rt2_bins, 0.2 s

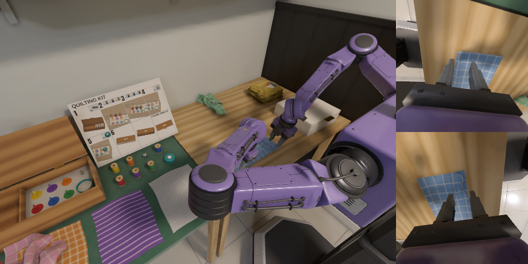R 372 1 63, 15 0 -99, -99 0 -15, 36. L 371 227 64, 15 0 -99, 99 1 15, 36. Base. Camera 11 646 717, 63 -39 -67, -54 -84 -2

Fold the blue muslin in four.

0 130 128 140 129 134 128 158 130 128 140 128 135 128 158 128 128 128
